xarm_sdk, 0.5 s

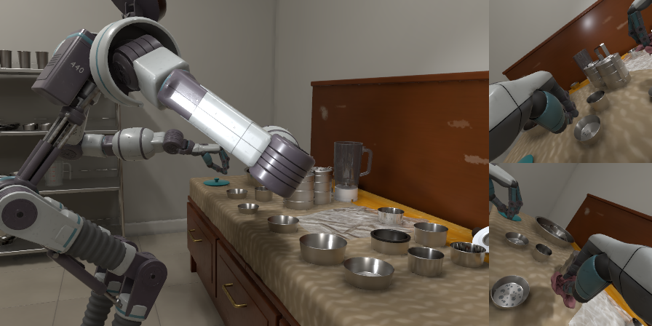R 662 -125 704, 33 19 -92, 79 48 38, 0, tips 21 39 152, 30 58 153, 6 57 153. L 662 200 685, 48 -19 -86, -79 33 -52, 0, tips 18 -57 148, 32 -60 154, 4 -65 155. Base. Camera -407 -1282 1012, 62 77 -16, 78 -62 1
right.set_servo_cartesian([661.9, -125.0, 703.9, 157.4, 0.3, 121.1])
right.set_gripper_position(0)
right.move_thumb(21.0, 38.7, 152.2)
right.move_index(29.5, 58.4, 153.4)
right.move_middle(5.5, 56.8, 152.6)
left.set_servo_cartesian([661.7, 199.7, 685.2, -148.9, 0.2, -112.2])
left.set_gripper_position(0)
left.move_thumb(17.6, -57.2, 148.3)
left.move_index(32.2, -59.9, 153.8)
left.move_middle(4.5, -64.7, 155.1)
base.move(0.0, 0.0, 0.0)

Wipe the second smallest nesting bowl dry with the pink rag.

right.set_servo_cartesian([702.6, -11.0, 707.7, 156.5, 0.1, 136.6])
right.move_thumb(24.5, 64.1, 143.4)
right.move_index(28.5, 42.2, 145.7)
right.move_middle(6.9, 51.8, 149.9)
left.set_servo_cartesian([662.0, 199.9, 684.9, -148.9, 0.1, -112.2])
left.move_thumb(20.7, -67.0, 145.2)
left.move_index(31.6, -53.1, 150.8)
left.move_middle(5.7, -59.4, 152.2)
base.move(0.1, 0.1, 0.0)
